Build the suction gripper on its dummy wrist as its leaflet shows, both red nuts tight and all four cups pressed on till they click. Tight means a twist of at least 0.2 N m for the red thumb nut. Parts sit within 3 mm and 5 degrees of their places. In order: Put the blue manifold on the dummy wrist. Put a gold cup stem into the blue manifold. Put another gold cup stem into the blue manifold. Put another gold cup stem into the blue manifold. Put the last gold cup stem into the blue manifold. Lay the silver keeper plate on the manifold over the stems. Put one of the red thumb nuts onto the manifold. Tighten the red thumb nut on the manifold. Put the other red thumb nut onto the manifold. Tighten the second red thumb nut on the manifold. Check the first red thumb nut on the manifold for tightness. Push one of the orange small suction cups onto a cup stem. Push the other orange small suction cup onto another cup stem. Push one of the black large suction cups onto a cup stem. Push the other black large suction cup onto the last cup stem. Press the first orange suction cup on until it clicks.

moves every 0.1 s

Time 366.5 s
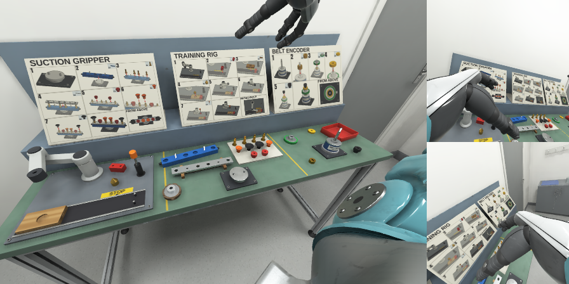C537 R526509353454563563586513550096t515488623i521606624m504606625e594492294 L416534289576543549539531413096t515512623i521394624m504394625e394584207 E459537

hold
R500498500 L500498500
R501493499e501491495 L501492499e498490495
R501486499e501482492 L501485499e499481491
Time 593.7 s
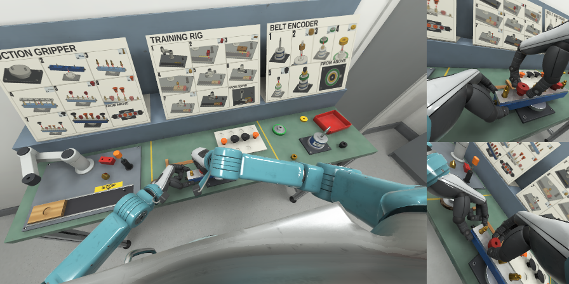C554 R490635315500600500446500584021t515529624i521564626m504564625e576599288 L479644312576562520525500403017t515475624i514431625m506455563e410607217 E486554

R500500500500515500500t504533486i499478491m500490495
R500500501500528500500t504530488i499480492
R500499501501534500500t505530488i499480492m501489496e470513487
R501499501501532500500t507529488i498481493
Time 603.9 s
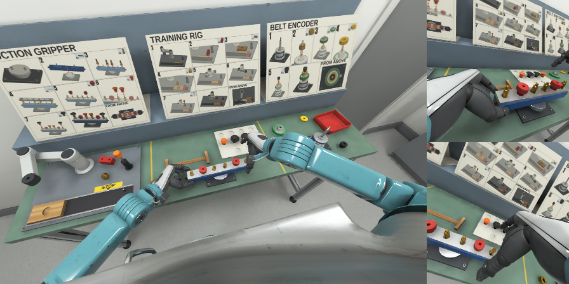C554 R528625324475597499495500600072t515488623i515606624m506544575e607592269 L479644312576562520525500403017t515475624i514431625m506455563e410607217 E486554

R500500500e477526473
Re473526473
Re470525473
Re467523474 Lt503464485
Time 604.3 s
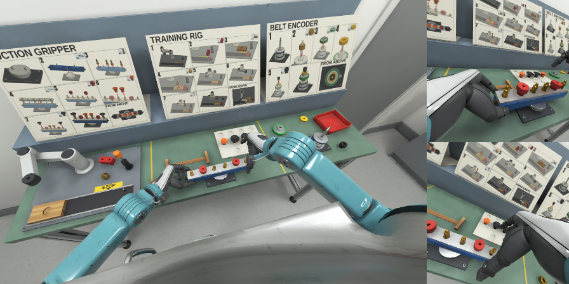C554 R528625324475597499495500600072t515488623i515606624m506544574e596603257 L479644312576562520525500403017t515475624i514431625m506455563e410607217 E486554

Re464520475
Re461518476
Re458515477
Re464511483
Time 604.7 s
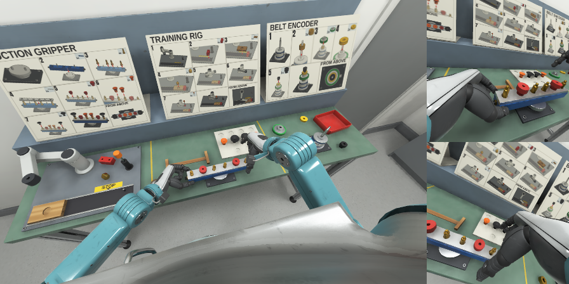C554 R528625324475597499495500600072t515488623i515606624m506544574e579611247 L479644312576562520525500403017t515475624i514431625m506455563e410607217 E486554

hold
hold
R500500500
hold
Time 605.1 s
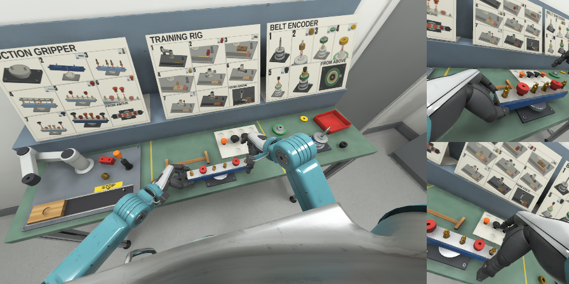C554 R528625324476597499495500600072t515488623i515606624m506544574e575612245 L479644312576562520525500403017t515475624i514431625m506455563e410607217 E486554

hold
R511501513501504506500t500506502i500493502
R521502526502508511500t500511502i500488502
R526504531502510514500t500515501i500484499
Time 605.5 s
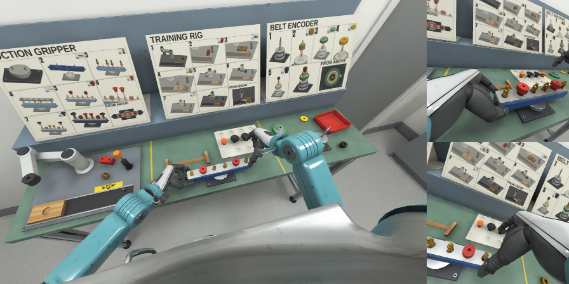C554 R534626331466594503502498600060t515495625i515596626m506544574e576611245 L479644312576562520525500403017t515475624i514431625m506455563e410607217 E486554

R527505532502510515500t500511499i500488495
R528508533503511516500t500508495i500490489
R529512534503511515500t500508490i501489484
R528519533503511515500t501511483i501489487
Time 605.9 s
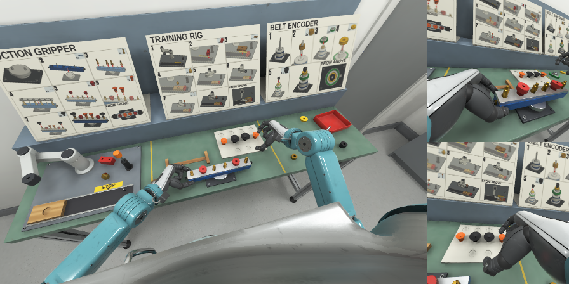C554 R545630346446583512518497598038t515509618i516579612m506544574e578611247 L479644312576562520525500403017t515475624i514431625m506455563e410607217 E486554

R527525533503511515500t501510486i501490493
R525530532503511515500t501511491i500497498
R522532529502511513500t500509497i500496500
R512529523502508509500t500504499i501494499m500500499
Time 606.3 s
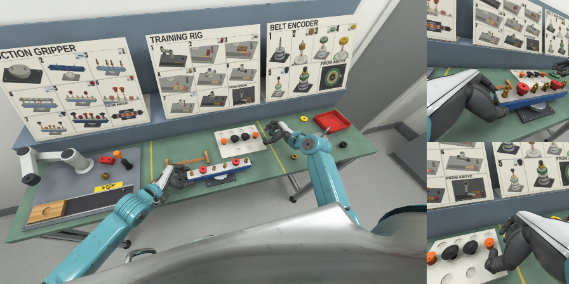C554 R555642360433570524534500594022t516521607i517572608m506544574e578611252 L479644312576562520525500403017t515475624i514431625m506455563e410607217 E486554

R500523515501504505500t500499500i500498500m500500499
R494515508501502502500t500501500i500499500m501500500
R494508504t500502499i500497499m501500500
R496504501t501509497i502490496m500500497
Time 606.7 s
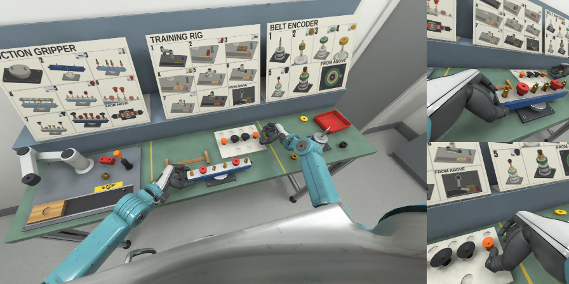C554 R553648364431567527536500593018t516523606i517568607m507544574e576611256 L479644312576562520525500403017t515475624i514431625m506455563e410607217 E486554

R498503500t500501500i500499500m499500500
Ri499504502
Ri499507502
Rm500500501
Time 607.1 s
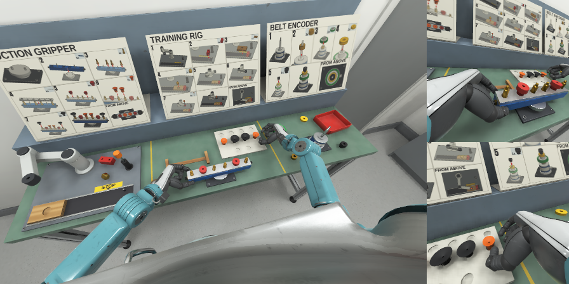C554 R553648364431567527536500593019t516524606i517570607m506544574e575611256 L479644312576562520525500403017t515475624i514431625m506455563e410607217 E486554

Ri500501500
R499501501
R493506503
R487510505e499499506
R487512505
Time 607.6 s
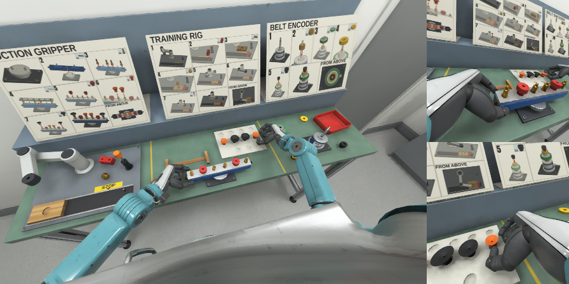C554 R550651365431567527536500593019t516523606i517570608m506543574e575611257 L479644312576562520525500403017t515475624i514431625m506455563e410607217 E486554

R490510504
R494506502
hold
hold
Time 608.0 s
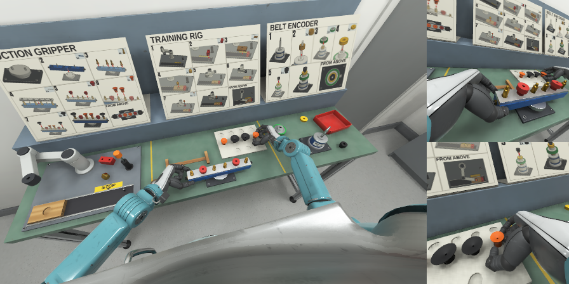C554 R547653366431567527536500593019t516523606i517570608m506543574e573611259 L479644312576562520525500403017t515475624i514431625m506455563e410607217 E486554

hold
Rt501505500i500495500
hold
Ri501495500
Ri501495500
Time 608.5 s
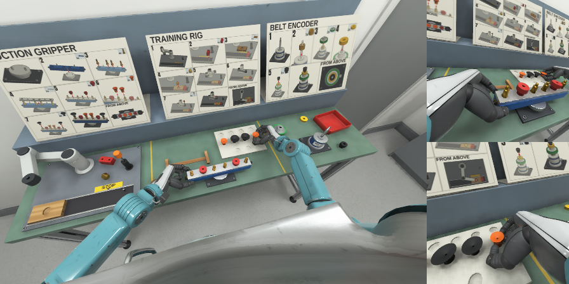C554 R547653366431567527536500593012t517528607i517566608m506543574e573611259 L479644312576562520525500403017t515475624i514431625m506455563e410607217 E486554

Rt500501500i500495500
Rt500501500i500495500
Rt500503500i500495500
Rt500504500i500495500
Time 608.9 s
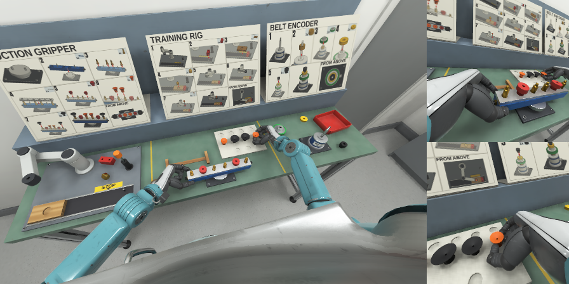C554 R547653366431567527536500593008t517530607i518561608m506543574e573611259 L479644312576562520525500403017t515475624i514431625m506455563e410607217 E486554

Ri501495500
Rt500500499i500498499
Rt501503498i501496497m500500498
Rt501507496i501493495m500500497
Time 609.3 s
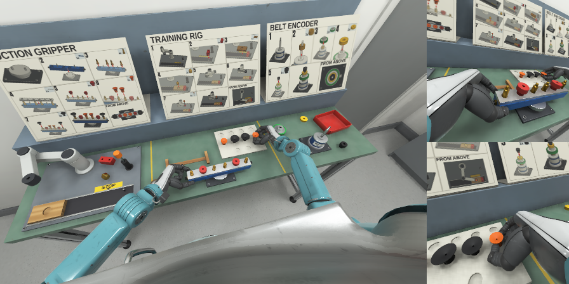C554 R547653366431567527536500593006t517531606i518558608m506543574e573611259 L479644312576562520525500403017t515475624i514431625m506455563e410607217 E486554

Rt501508496m500500497
Rt501508496i502491495m500500497
Ri502490495m500500497
Rm500500497
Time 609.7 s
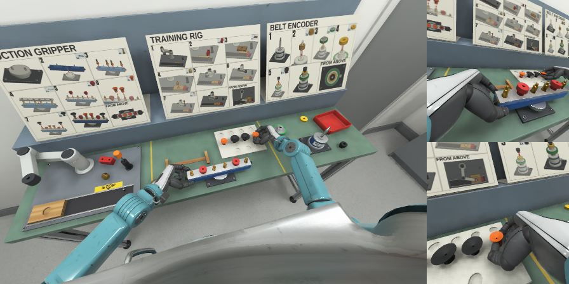C554 R547653366431567527536500593004t519533606i518559608m506544570e573611259 L479644312576562520525500403017t515475624i514431625m506455563e410607217 E486554

Rt500508496m500500497
R500494500
R499484499m500500497
R498472498500499501500
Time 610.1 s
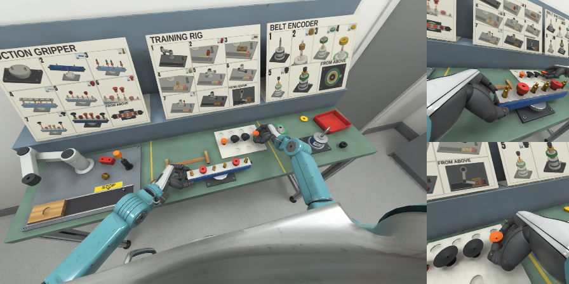C554 R547650366431567527536500593004t519533606i518559608m506544566e573612258 L479644312576562520525500403017t515475624i514431625m506455563e410607217 E486554

R497459497500497501500m500500497
R494453493500495500500
R488453488499493500500
R479465480499491500500m500501499
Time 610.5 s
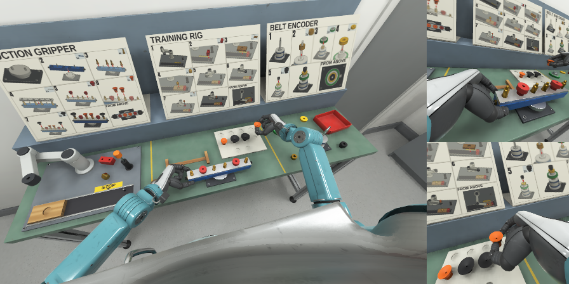C554 R544632363429567522530500595004t519533606i518559608m506544564e576611257 L479644312576562520525500403017t515475624i514431625m506455563e410607217 E486554

R469483471500488500500
R463495464500486500500
R462499462500485501500
R462500463500485501500
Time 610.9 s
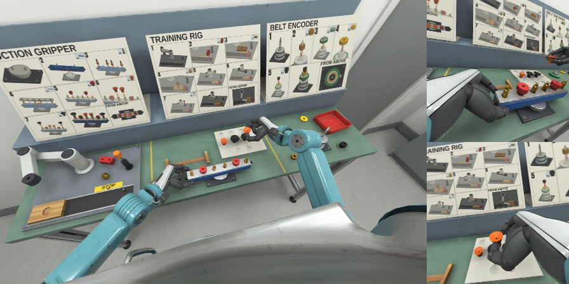C554 R529627348427567508512500599004t519533606i518559608m506545563e576612250 L479644312576562520525500403017t515475624i514431625m506455563e410607217 E486554

R462501463500485500500
R462501462500486500500
R462500462500486501500
R463500464499486501500e506498494
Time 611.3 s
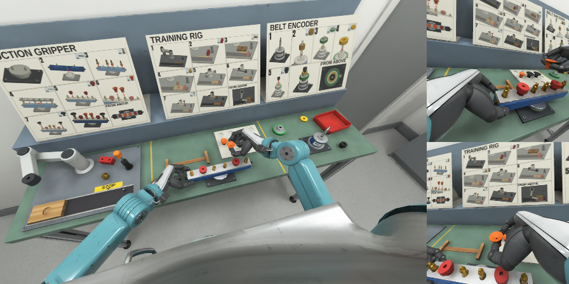C554 R513627331426567493490500600004t519533606i518559608m506545563e576612244 L479644312576562520525500403017t515475624i514431625m506455563e410607217 E486554

R465500466499487500500e507498497
R471503472500490500500
R480507480
R489508489t499507496
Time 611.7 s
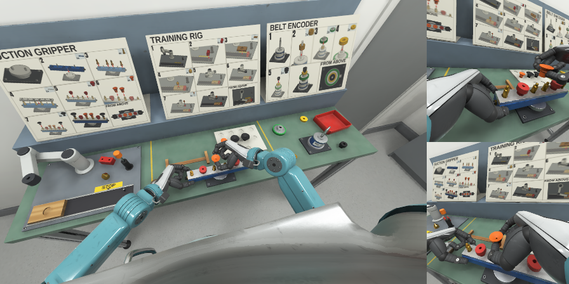C554 R500629318428567483477500597004t519533606i518559608m506545563e576611241 L479644312576562520525500403017t515475624i514431625m506455563e410607217 E486554

R496507495
R499505499
R500503500
R500502500500499500500
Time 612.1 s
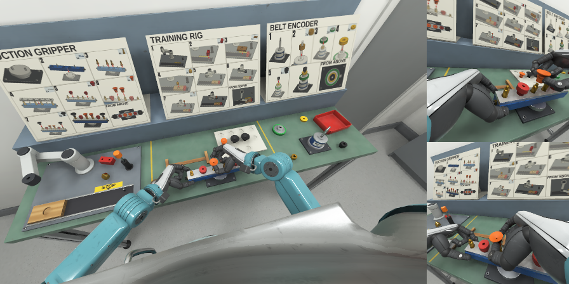C554 R499631317428567483477500597004t518533606i518559608m506545563e575611240 L479644312576562520525500403017t515475624i514431625m506455563e410607217 E486554

hold
R500500500500500500500
hold
hold
R500502502502500502500
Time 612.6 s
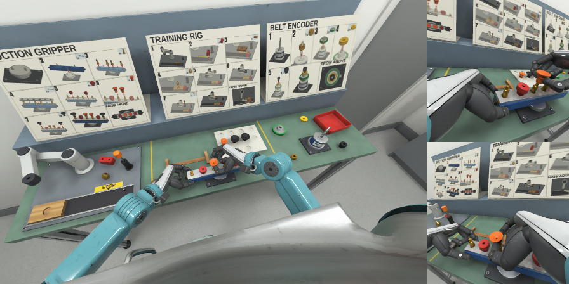C554 R499631317428567482476500597004t518533606i518559608m506545563e576611240 L479644312576562520525500403017t515475624i514431625m506455563e410607217 E486554

R501504503503500503500
R501505501502500502500
R501505500
hold
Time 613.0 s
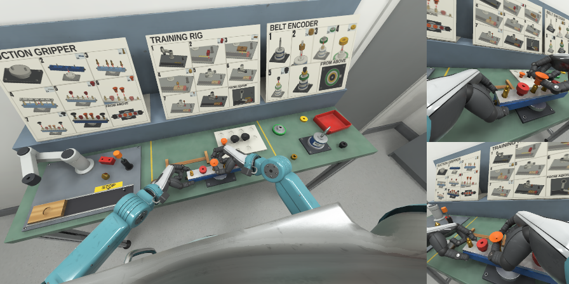C554 R499633318426565484476497597004t518533606i518559608m506545563e577611240 L479644312576562520525500403017t515475624i514431625m506455563e410607217 E486554

R500502500
hold
hold
R500500500
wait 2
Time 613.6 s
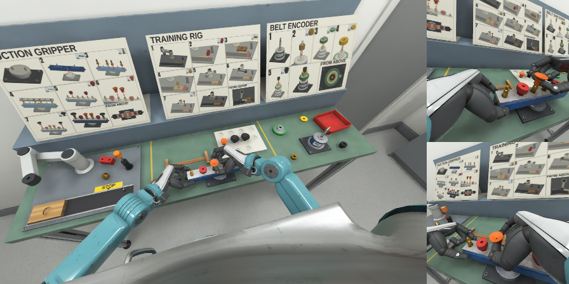C554 R499634318426565484476497597004t518533606i518559608m506545563e577611240 L479644312576562520525500403017t515475624i514431625m506455563e410607217 E486554

R500503500
R500505500
R500504500
R500504500
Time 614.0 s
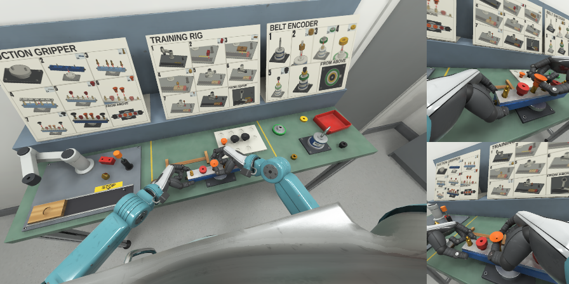C554 R499635318426565484476496597004t518533606i518559608m506545563e577611240 L479644312576562520525500403017t515475624i514431625m506455563e410607217 E486554

R500504500
hold
R501501500
R501498500
